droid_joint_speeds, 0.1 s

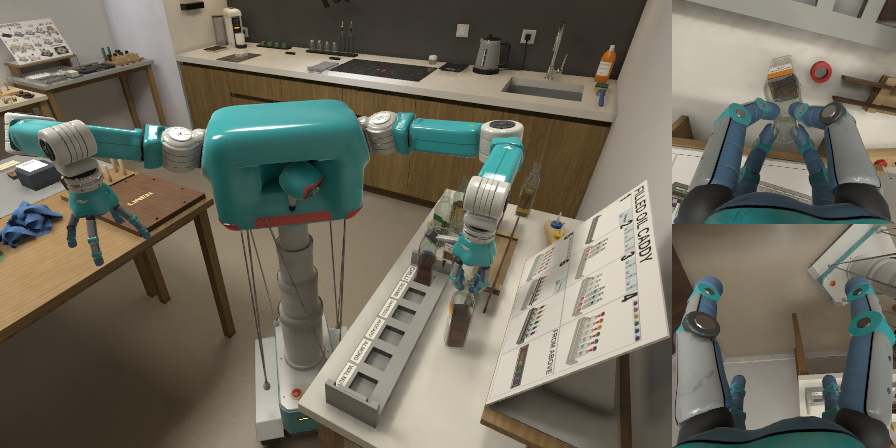R joints 76 100 -52 122 115 -99 -46, 332 -392 1140, 0 0 -100, 0 100 0, 126, tips 0 -73 123, 72 0 123, 0 72 123, -72 0 123. L joints 81 69 -70 91 -83 91 -124, 500 344 1039, 0 0 -100, -96 -29 0, 18, tips 0 15 123, 14 0 123, 0 -17 123, -18 0 123. Torso joints 472. Base. Camera 1072 -30 1627, -81 13 -57, 17 99 -2

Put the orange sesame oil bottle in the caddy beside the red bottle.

[0.00, -0.01, 0.00, 0.00, 0.00, -0.01, 0.01, 0.00, 0.000, 0.000, 0.000, 0.000, 0.000, 0.000, 0.000, 0.000, 0.000, 0.000, 0.000, 0.000, 0.19, 0.14, 0.13, 0.15, 0.17, 0.26, -0.07, 0.97, 0.000, -0.020, -0.009, -0.021, 0.000, -0.020, 0.000, 0.020, -0.020, 0.020, 0.000, -0.020, 0.000, 0.000, 0.000, 0.00]
